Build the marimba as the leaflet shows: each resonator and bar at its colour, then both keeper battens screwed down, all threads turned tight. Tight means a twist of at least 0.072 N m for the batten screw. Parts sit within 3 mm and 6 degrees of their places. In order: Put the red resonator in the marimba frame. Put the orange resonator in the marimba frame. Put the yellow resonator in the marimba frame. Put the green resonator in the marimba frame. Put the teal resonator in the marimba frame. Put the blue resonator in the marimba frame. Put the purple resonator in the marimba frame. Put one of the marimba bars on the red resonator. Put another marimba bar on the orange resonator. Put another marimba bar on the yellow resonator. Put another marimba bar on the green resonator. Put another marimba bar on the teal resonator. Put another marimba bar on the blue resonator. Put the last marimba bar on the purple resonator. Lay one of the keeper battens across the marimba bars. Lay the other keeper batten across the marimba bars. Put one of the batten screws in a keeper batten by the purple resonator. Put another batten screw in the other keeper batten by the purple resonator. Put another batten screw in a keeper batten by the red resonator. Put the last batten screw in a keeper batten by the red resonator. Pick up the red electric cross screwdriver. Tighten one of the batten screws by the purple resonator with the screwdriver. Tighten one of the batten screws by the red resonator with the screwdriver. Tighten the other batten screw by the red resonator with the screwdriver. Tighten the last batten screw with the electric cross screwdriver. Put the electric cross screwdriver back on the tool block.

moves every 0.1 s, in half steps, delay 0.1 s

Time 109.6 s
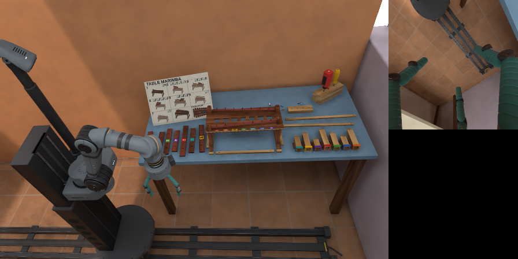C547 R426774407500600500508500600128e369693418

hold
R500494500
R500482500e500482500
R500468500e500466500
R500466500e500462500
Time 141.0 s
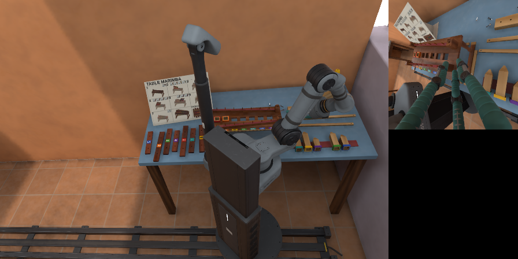C547 R593787508444558559575506566026e605694460

R553570437547516497500
R542570439544520494500
R535570440541524491500
R529570440539528489500
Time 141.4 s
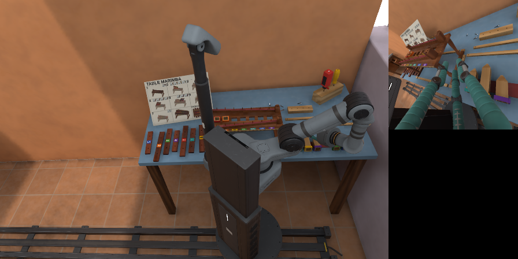C547 R603802494456534583584482552026e631718434

R526568440536532486500
R525568441533536483500
R525568441530540480500
R523564446528540480500
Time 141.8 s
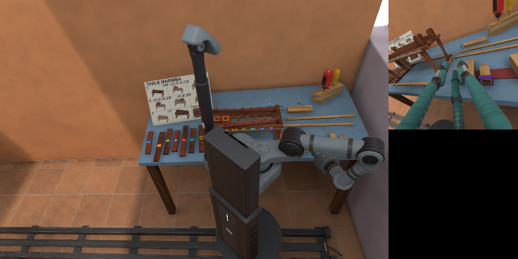C547 R608817481484513598590461520026e632750403

R519558453523538481500
R512550481513530485500
R508542506507520490500
R505532523502510496500
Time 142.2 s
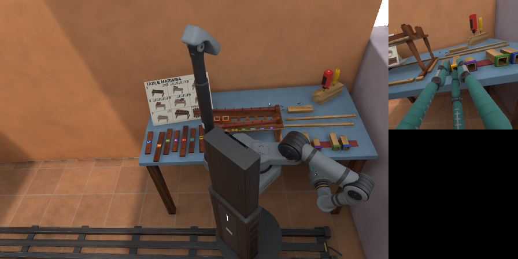C547 R611828476507499600586450493026e622774389

R505520526
R502510517
hold
hold
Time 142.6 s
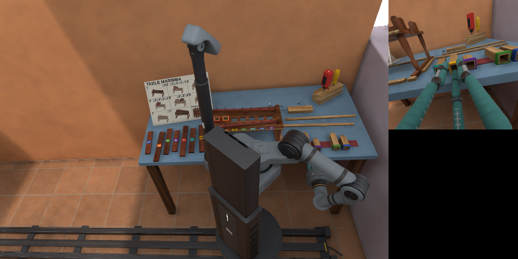C547 R612831479509500600586449492026e622777392

hold
hold
R500500511
R502500523
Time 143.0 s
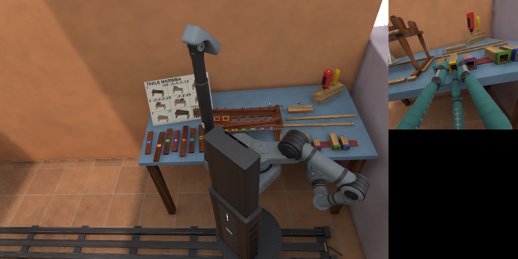C547 R612831480509500600586449492026e623776393

R502500528
R502500528
R501500524
R501500518
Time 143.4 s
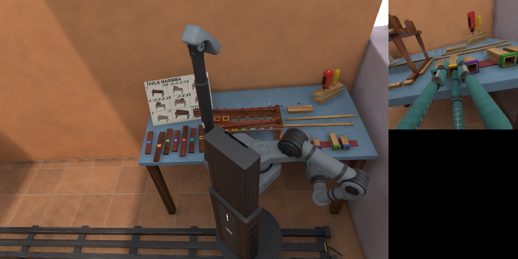C547 R612831486509500600586449493026e625777399

R500500511
hold
hold
R501500499
R501500499500500500474
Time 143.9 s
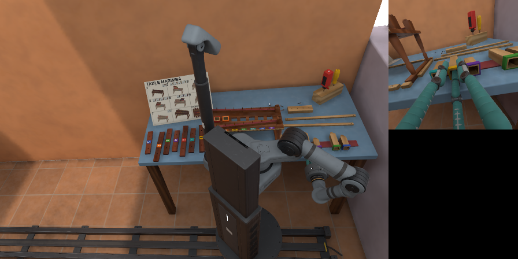C547 R612831487509500600586449493026e626777400

hold
R500500500
hold
hold
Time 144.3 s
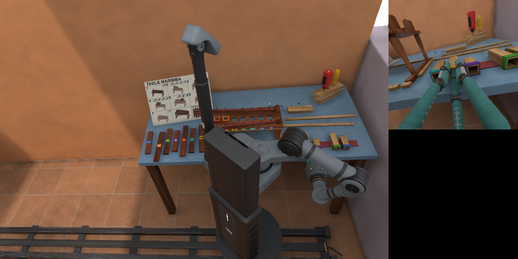C547 R612831487509500600586449493014e626777400

hold
hold
hold
hold
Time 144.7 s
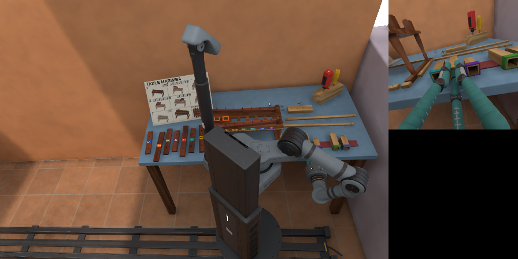C547 R612831487509500600586449493013e626777400

hold
R500496500
R500480500
R500460503500498500500
R498436515498486507500
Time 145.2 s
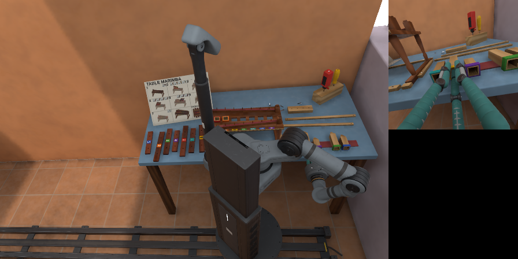C547 R612828487509500600586449493013e627773400

R498416530497474514500
R494404544495468518500
R491396552494466520500
R487394553491466520500
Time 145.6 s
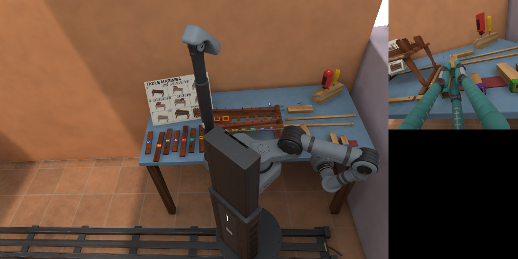C547 R612809494489506599590459512013e636745418

R484394553488470519500
R481398553485474516500
R477402552481476515500
R470406553478478515500
